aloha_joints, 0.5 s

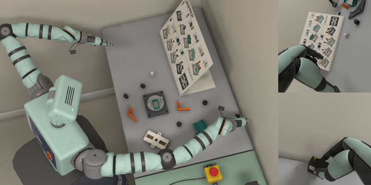R joints 83 54 -60 38 89 -50 68, 782 -408 58, 34 39 -86, 76 -65 0, 8, tips 13 23 104, 13 51 106, 5 37 55. L joints 45 119 -33 132 92 -22 8, 478 301 153, 45 8 -89, -64 73 -26, 61, tips 13 11 103, 13 -89 104, 5 -37 63. Torso joints 175. Base. Camera 74 -784 1838, 21 40 -89, 81 -59 -7
[0.790, 2.078, -0.578, 2.309, 1.603, -0.389, 0.135, 0.75, 0.013, 0.011, 0.103, 0.013, -0.089, 0.104, 0.005, -0.037, 0.063, 1.451, 0.948, -1.045, 0.660, 1.555, -0.866, 1.186, 0.10, 0.013, 0.023, 0.104, 0.013, 0.051, 0.106, 0.005, 0.037, 0.055, 0.175, 0.000, 0.000, 0.000]

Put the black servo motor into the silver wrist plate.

[0.789, 2.079, -0.580, 2.309, 1.604, -0.387, 0.133, 0.75, 0.013, 0.010, 0.103, 0.013, -0.089, 0.104, 0.005, -0.037, 0.063, 1.387, 1.206, -1.086, 1.237, 1.423, -0.961, 1.611, 0.00, 0.014, 0.032, 0.102, 0.014, 0.044, 0.103, 0.005, 0.037, 0.053, 0.175, 0.000, 0.000, 0.000]
